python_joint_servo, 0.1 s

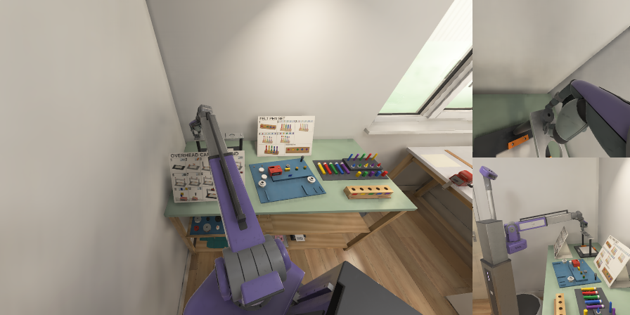R joints 32 95 256 21 -64 -36, 786 -369 1047, 0 0 -100, 100 1 0, 6, tips 9 29 122, 22 64 123, 7 35 81, -8 30 73, -18 31 64. Torso joints 683. Base. Head -49 44. Camera 11 108 1667, 48 -54 -69, -75 -66 0
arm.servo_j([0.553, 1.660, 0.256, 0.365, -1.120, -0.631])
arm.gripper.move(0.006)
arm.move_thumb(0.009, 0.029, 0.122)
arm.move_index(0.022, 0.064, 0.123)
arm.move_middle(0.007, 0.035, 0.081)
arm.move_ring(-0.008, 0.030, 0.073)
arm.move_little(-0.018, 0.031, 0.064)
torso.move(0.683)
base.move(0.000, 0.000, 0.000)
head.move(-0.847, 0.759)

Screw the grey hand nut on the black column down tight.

arm.servo_j([0.552, 1.660, 0.256, 0.364, -1.120, -0.630])
arm.gripper.move(0.000)
arm.move_thumb(0.019, 0.043, 0.117)
arm.move_index(0.018, 0.049, 0.119)
arm.move_little(-0.018, 0.031, 0.065)
